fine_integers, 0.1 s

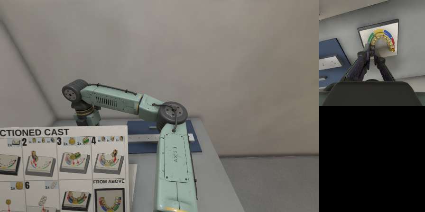R 622 372 67, 0 0 -100, 6 100 0, 8. Base. Camera 244 12 518, 83 12 -54, 14 -99 0
62224,37249,6729,896,31368,-15,836,0,0,0

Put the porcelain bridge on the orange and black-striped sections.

62211,37349,6329,898,31370,-8,4,-4,0,0
